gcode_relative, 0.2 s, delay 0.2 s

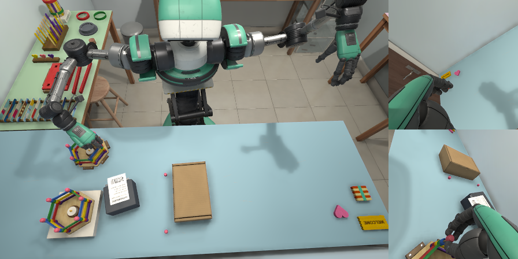R 333 -473 113, -2 0 -100, 71 71 -2, 7, tips 16 36 124, 24 57 125, 6 57 125, -10 43 56, -22 41 51. L 359 458 400, 1 0 -100, -100 0 -1, 96, tips 15 12 123, 21 -106 124, 4 -106 125, -13 -107 122, -28 -104 102. Base. Camera 780 -130 912, -47 11 -88, 20 98 1

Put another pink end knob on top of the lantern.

T1 G91 G1 X0.3 Y0.0 Z-3.4 A0.0 B0.0 C0.0 S0.0
